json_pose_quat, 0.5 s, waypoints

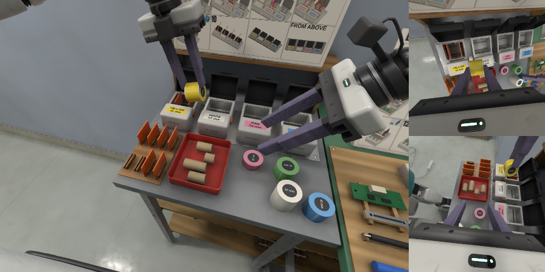R 423 -55 142, 4 63 -77, 100 -6 0, 66. L 556 137 152, -2 -27 -96, -6 -96 27, 40. Base. Head 12 49. Camera 147 17 425, 65 14 -75, 21 -98 0
{"right": {"position": [0.423, -0.055, 0.142], "rotation": [0.230, -0.686, -0.645, -0.244], "gripper": 0.066}, "left": {"position": [0.556, 0.137, 0.152], "rotation": [0.139, 0.990, -0.029, -0.008], "gripper": 0.040}, "base": [0.000, 0.000, 0.000], "head": [0.213, 0.848]}

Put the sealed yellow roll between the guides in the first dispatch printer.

{"right": {"position": [0.382, -0.095, 0.103], "rotation": [0.092, -0.721, -0.680, -0.097]}, "left": {"position": [0.617, 0.188, 0.114], "rotation": [0.054, 0.998, -0.028, -0.002], "gripper": 0.029}}
